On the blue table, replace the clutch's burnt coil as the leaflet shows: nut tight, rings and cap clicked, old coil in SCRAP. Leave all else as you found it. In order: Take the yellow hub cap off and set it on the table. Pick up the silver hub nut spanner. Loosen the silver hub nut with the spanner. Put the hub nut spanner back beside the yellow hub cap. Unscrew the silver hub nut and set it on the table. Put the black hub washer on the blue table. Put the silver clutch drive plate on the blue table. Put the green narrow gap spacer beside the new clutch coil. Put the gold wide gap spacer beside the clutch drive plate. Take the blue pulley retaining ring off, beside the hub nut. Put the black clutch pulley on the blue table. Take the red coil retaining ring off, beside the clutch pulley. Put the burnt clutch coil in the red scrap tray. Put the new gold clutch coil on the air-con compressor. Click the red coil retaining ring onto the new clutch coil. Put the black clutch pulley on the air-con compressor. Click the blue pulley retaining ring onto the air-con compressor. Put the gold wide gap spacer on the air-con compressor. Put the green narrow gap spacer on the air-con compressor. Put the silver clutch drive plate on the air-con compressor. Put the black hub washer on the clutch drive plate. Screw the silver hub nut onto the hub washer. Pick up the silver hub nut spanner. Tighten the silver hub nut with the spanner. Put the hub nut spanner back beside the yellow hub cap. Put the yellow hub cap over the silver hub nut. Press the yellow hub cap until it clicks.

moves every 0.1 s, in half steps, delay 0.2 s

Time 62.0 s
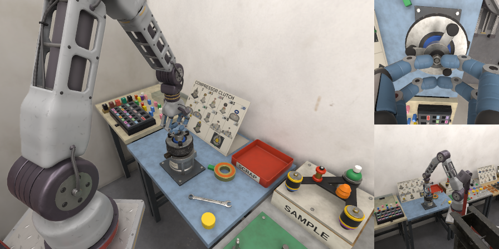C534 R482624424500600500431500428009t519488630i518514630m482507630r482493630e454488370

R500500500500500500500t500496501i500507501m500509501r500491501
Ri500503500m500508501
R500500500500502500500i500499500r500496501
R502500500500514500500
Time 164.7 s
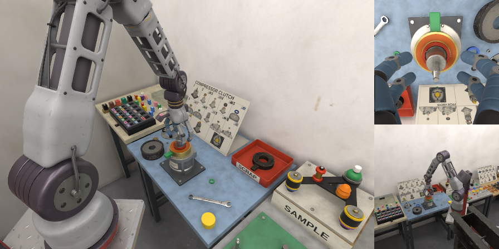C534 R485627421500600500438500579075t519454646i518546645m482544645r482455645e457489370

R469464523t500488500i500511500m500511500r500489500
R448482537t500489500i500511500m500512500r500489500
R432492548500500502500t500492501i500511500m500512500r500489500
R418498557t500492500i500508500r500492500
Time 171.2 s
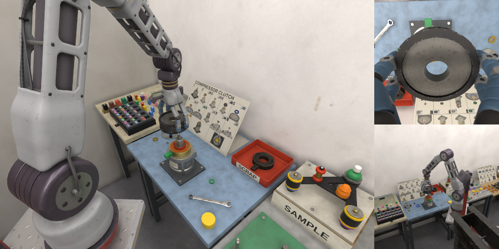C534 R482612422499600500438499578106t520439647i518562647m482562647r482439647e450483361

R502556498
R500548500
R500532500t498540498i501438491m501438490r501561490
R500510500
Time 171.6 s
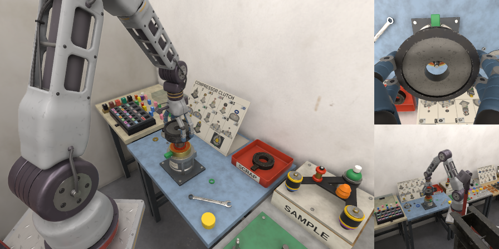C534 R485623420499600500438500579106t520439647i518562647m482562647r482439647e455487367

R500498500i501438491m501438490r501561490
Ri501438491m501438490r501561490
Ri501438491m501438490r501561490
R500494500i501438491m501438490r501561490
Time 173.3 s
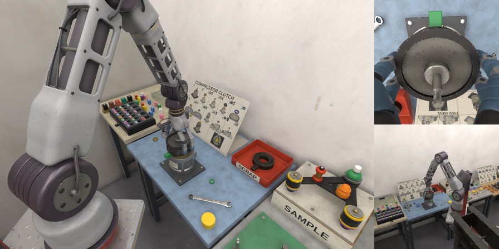C534 R485638420500600500438500578107t519439647i518562647m482562647r482439647e461494376

hold
R502526500
hold
R502530500t500531501i500453498m500452497r500548497
R500516500t500510501i500484502m500483502r500516502
R500502500t499500500i500500501m500500501r500500501
R500498500t499499500m500501500r500499500
Ri500501500
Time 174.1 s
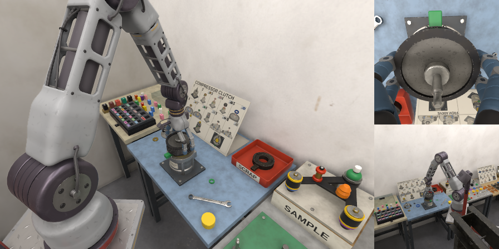C534 R485638420500600500438500579108t520438647i518562647m482562647r482438647e461494377

Rt500500501m500500501r500500501
Rt500498500i500502500m500502500r500498500
Rt500493500i500506500m500506500r500494500
Rt500493500i500508500m500506500r500494500
Rt500496500i500504500m500504500
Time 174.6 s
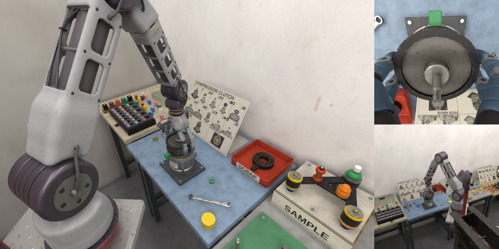C534 R485638420500600500438500579114t519435647i518565647m482565647r482435647e461494376

Ri500499500r500499500
Ri500498500
hold
Rt499501500
R500492500
R500480500
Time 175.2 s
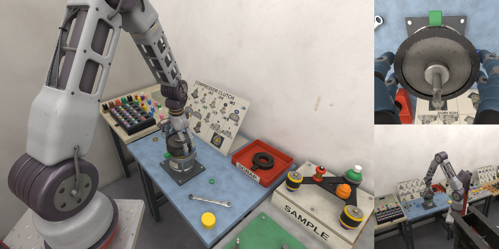C534 R485638420500600500438500578125t519429647i518570647m482571647r482430647e461494376

R500462500
R500446500500502500500t500502500i500498500m500499500r500501500
R500428500500512500500t500505500i500495500m500495500r500505500
R500418502500526502500t500508500i500492500m500492500r500508500
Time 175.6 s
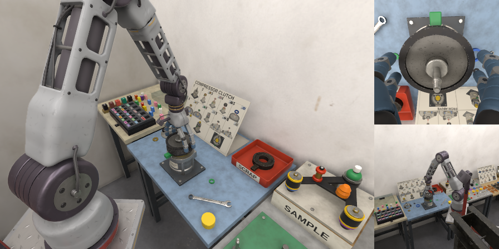C534 R485632420500600500438500579124t518430647i518570647m482571647r482430647e459492374

R497426507500536502500t500510500i500490500m500490500r500510500
R494444519500542500500t500509500i500490500m500490500r500510500
R486466542500546500500t500506500i500489500m500490500r500510500
R479482565500550500500t500505500i500489500m500489500r500511500
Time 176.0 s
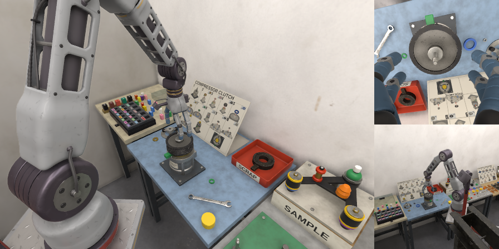C534 R485617421500600500455500589103t518440647i518560647m482561647r482440647e454485364

R471498588500554502500t500505500i500489500m500489500r500511500
R468506600500556502500t500506500i500489495m500489497r500511497
R468522600500558500500t500507500i500489490m500489492r500511492
R471540588500560500500t500508499i500489487m500489488r500510488
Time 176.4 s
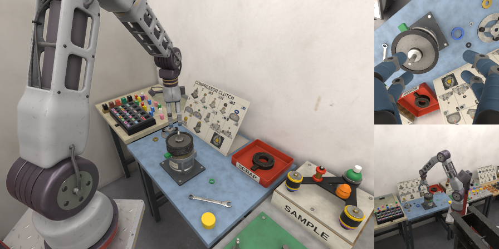C534 R480614436500600500491500600082t518448647i518546646m482548647r482453647e451487369

R479566567500560500500t500509495i500496493m500495493r500504493
R487586544502558500500t500509492i500496494m500496494r500503494
R494604521502556500500t500509489m500497495r500503495
R498612508502554500500t500504493
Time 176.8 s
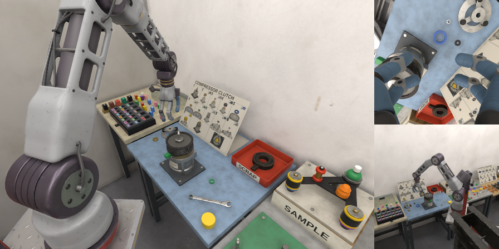C534 R475624453500600499533501594059t518459644i518535634m482535636r482464636e451496384

R502614502500550500500t500503495i500500499
R500610500500544500500t500502496
R500600498502538500500t500503500i500496498m500496498r500504498
R500584500502532500500t500506500i500489496m500489496r500511496
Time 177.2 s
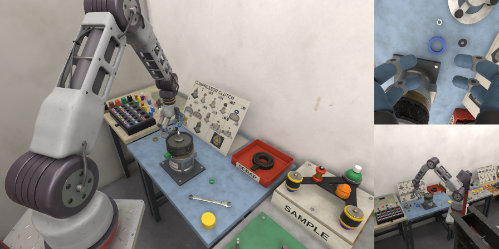C534 R474647455500600499566501575050t518466634i518532631m482532632r482468632e455509396

R502560500500518500500t500501498i500501500m500501500r500499500
R500540500
R500518500r500494502
R500506500
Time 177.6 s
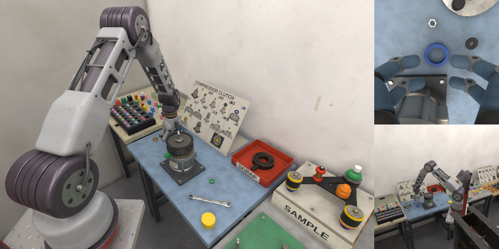C534 R474663455500600500578501562042t518469632i518528630m482528630r482472630e458520405

hold
hold
R500510500
R500520500
R500532502
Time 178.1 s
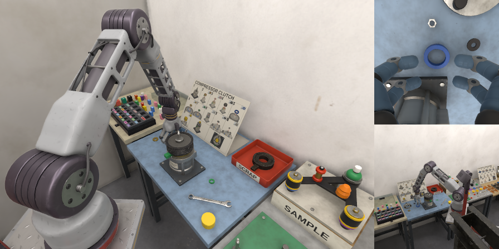C534 R474665454500600500578500562048t518468631i518532631m482532631r482468631e458522406

R498538502
R500538502
R500530500
R500522500
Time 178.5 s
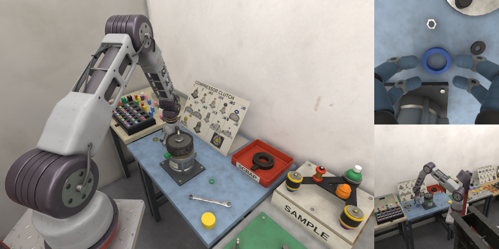C534 R474671455500600500578501562048t518468631i518532631m482532631r482468631e459526408

R500516500t500501500i500498500m500498500r500501500
R500510500t500505500i500495500m500495500r500505500
Rt500504500
Rt500503500i500495500m500495500
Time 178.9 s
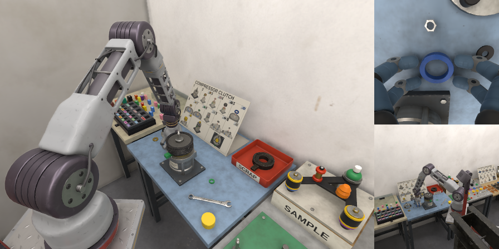C534 R474676455500600500578501562047t518468631i518532631m482532631r482468631e459530410

Rt500505500i500495500m500495500r500505500
Ri500495500m500495500r500506500
Rt500499499i500499499m500499499r500501499
Rt500507496i500486494m500486494r500512494
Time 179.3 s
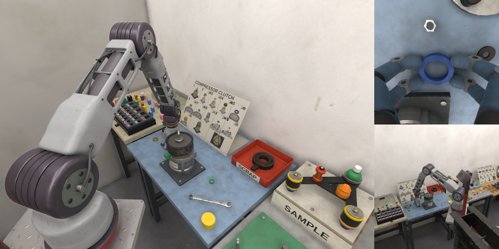C534 R474676455500600500578500562038t518472631i518527631m482527631r482473631e459530410

Rt500516492i500475486m500475486r500524486
Rt500518491i500474485m500474485r500526485
Rt500516492i500476487m500476487r500524487
hold
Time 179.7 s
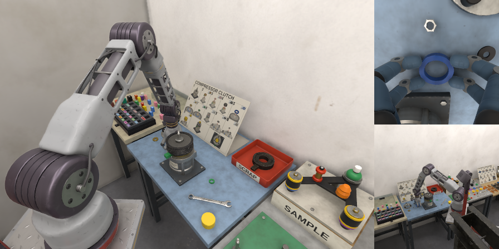C534 R474676455500600500578500562037t518473631i518526631m482526631r482474631e459530410

hold
R500492500
R500482500
R500466500
R500452500
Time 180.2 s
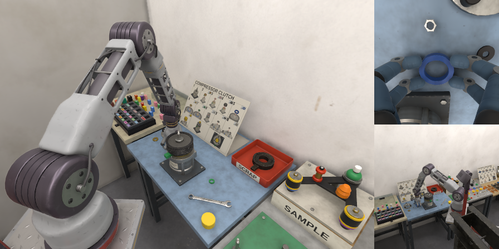C534 R474675455500600500578500562037t518473631i518526631m482526631r482474631e459530410

R500428500500488500500t500517492i500475486m500475486r500525486
R500412498500476500500t500519490i500472483m500472483r500528483
R501400496500464500500t500521489i500469481m500469481r500530481
R501394494500458500500t500522488i500468480m500468480r500532480
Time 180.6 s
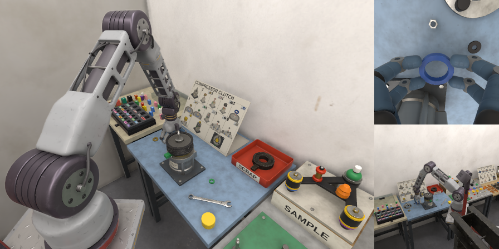C534 R474663455500600500575500567037t518473631i518526631m482526631r482474631e458523406

R502390492500452500500
R502392490500450500500
R505394485500446500500
R509398477500444500500
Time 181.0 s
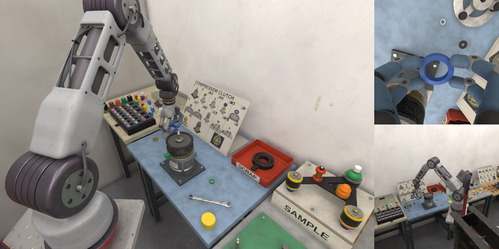C534 R474641453500600500550500587037t518473631i518526631m482526631r482474631e455508395

R514414458500442500500
R518432440498440500500
R526456419498440500500
R530476408500442500500
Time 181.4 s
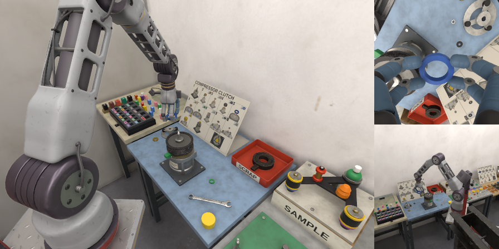C534 R476621447500600501511499599037t518473631i518526631m482526631r482474631e452495382

R533492406500446500500
R529502416500448500500
R520514437498450500500
R515526456498454498500
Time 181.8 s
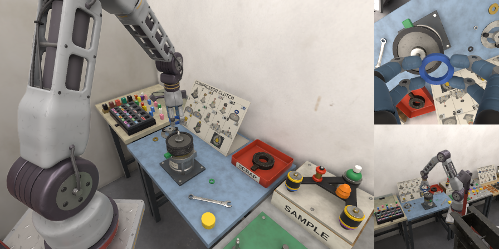C534 R483617428500600501471499596037t518473631i518526631m482526631r482474631e452487369

R506544479498460498500
R503554493500468500500
R500550500500482500500
R500534500
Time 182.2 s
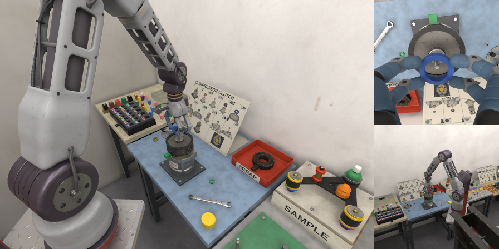C534 R485624420500600500442500582037t518473631i518526631m482526631r482474631e455486366

R500516502
hold
R500500500
hold
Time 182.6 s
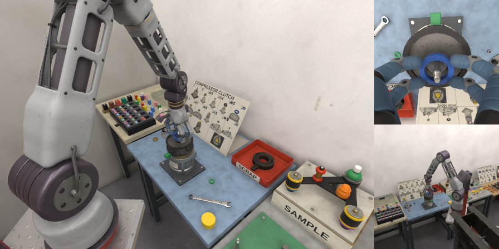C534 R485630420500600500438500579037t518473631i518526631m482526631r482474631e458490371

hold
R500506500
R500514502
R500522502
R498526500
R500526498
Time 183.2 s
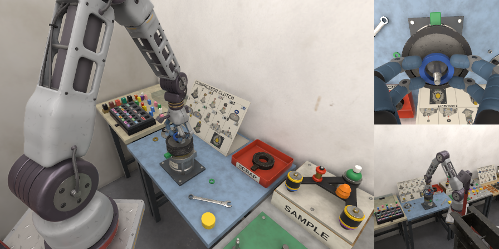C534 R485632420500600500438500579037t518473631i518526631m482526631r482474631e458491372

R500526500
R500526500
R500534500
R500534500
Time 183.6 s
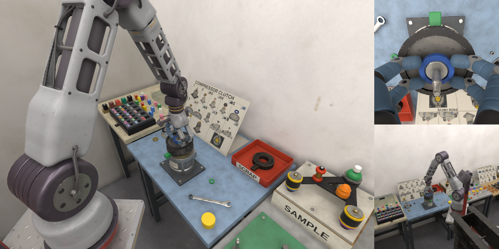C534 R485635420500600500438500579038t518472630i518527630m482526631r482474630e460492375

hold
hold
R500516500t500512496i500482493m500482492r500518493
R500502500t500500501i500499501m500499501r500501501
R500500500t500499499m500500501
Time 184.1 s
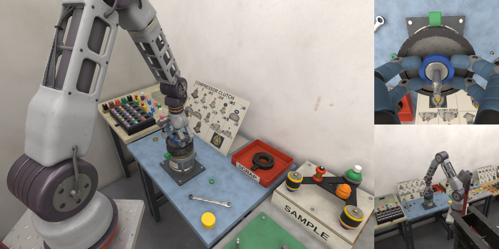C534 R485635420500600501438500579038t518472629i518527630m482526630r482474630e460493375

R500500500t500499499i500501500m500501500r500499500
Rt500498500
Ri500502500m500502500r500499500
Rt500497503i500504500m500504500r500497500
Rt500499501r500496499
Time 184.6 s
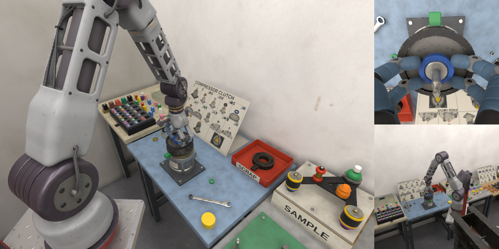C534 R485635420500600500438500579040t518471630i518527630m482527631r482473631e459492375

hold
Rt500500499i500502500m500503500r500497500
R502498500m500502500r500498501
R502492500t500499500
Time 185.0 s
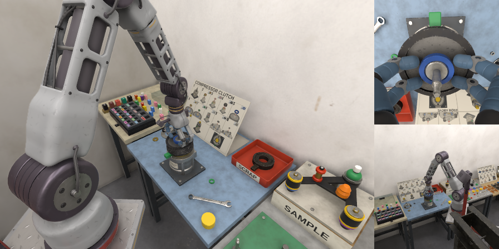C534 R485635420500600500438500579045t518469631i518531631m482531631r482469630e460492375

R500480500
R498462500
R500448502t501501500i500498500m500498500r500502500
R497440504t501504500i500495500m500495500r500505500
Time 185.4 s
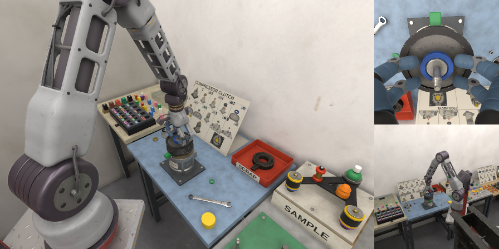C534 R485632420500600500438500579047t518468631i518532631m482532631r482468631e459491373

R495440507t500504500
R482454521t500502500i500499500m500499500r500501500
R468472541t500505499i500494498m500494498r500506498
R449490561t500501500i500499500m500499500r500501500
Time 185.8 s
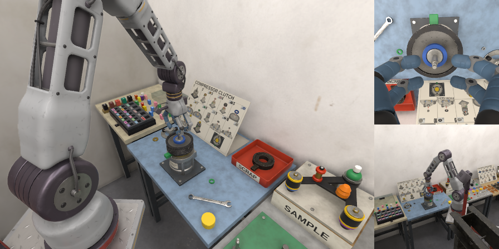C534 R484620421500600500438500579040t518472631i518528630m482528631r482472631e454486366

R436498577t500502499i500495499m500495498r500505498
R429512584t500499501i500502501m500501501r500499501
R430522586
R433538583r500498501
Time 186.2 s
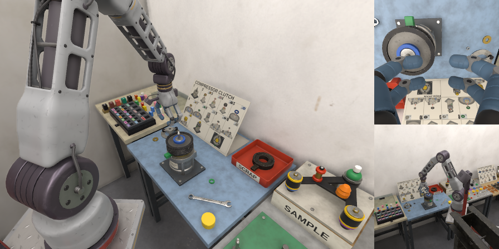C534 R473618435501600500438500579034t519474630i518524630m482525630r482475630e449487370

R436552577
R444568569m500501500
R449580563t500500499
R452586560
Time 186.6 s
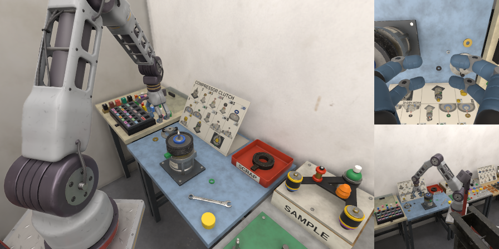C534 R459627452501600500438501579037t519473631i518527630m482526631r482474631e444495384

R452586558
R454588556
R457588553
R468582541
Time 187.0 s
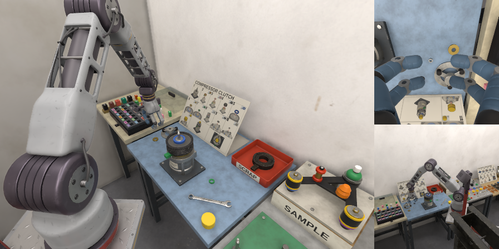C534 R449645464501600500438501579037t519473630i518527630m482527631r482474631e441509400

R476572530
R486554518
R495538507
R500518502
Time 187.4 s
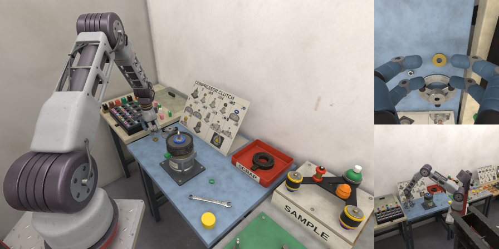C534 R442662472500600500438500579037t519473630i518527630m482527631r482474631e437523411

hold
hold
hold
R500510500
R498520500
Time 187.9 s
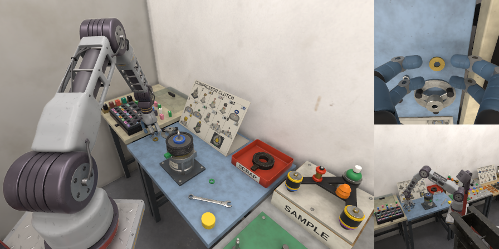C534 R442665472500600500438500579037t519473630i518527630m482527631r482474631e437527413

R498534500
R500542500
R500542500
R500532500
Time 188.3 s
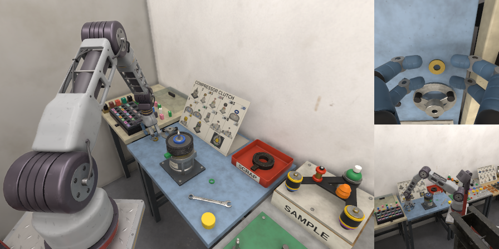C534 R441669472500600500438500579037t519473630i518527630m482527631r482474631e437530415

R500522500
R500516500t500502500i500498500m500498500r500502500
R500510500t500505500i500495500m500494500r500505500
R500506500t500508500i500492500m500491500r500509500
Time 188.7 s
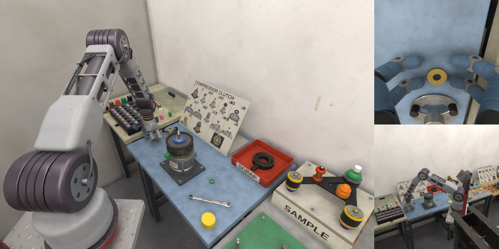C534 R441676472500600500438500579037t519473630i518527630m482527631r482474631e437535417

Rt500508500i500495500m500495500r500505500
Rt500501500i500495500m500500499r500500499
Rt500500501i500495500m500500499r500499499
Rt500501500i500496500
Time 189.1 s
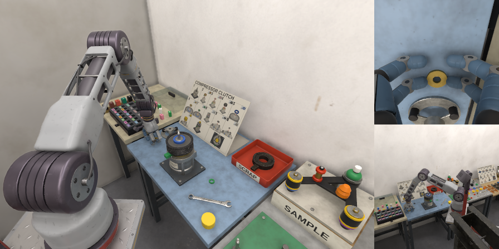C534 R441677472500600500438500579023t519481630i518521630m482522631r482478631e437536418

Rt500503500
Rt500499499i500499499m500498499r500502499
Rt500500499i500496498m500494498r500506498
Rt500500499i500496498
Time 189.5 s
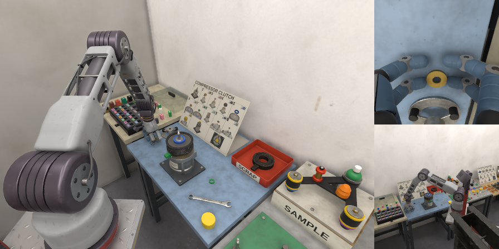C534 R441678472500600500438500579017t519483631i518516630m482523631r482477630e437536418

Rt500502499i500496498m500494498r500506498
Ri500498499
Ri500499500
hold
R500500500
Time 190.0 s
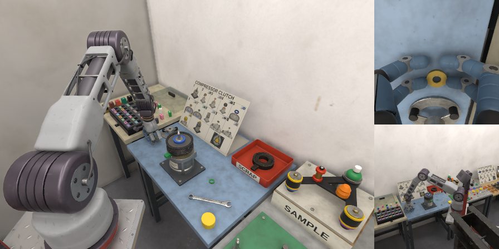C534 R441677472500600500438500579012t519484629i518512628m482522630r482478630e437536418

R500492500
R500482500
R500464500t500501500i500499500m500493498r500507498
R500448498t500501499i500498499m500492497r500508497
R505424495t500502499i500497499
R511410486m500491496r500509496
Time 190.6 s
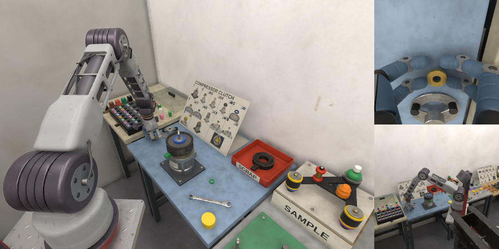C534 R441674472500600500438500579011t519484629i518511628m482522630r482478630e437533417

R522402472
R533404457
R544410450
R548414444
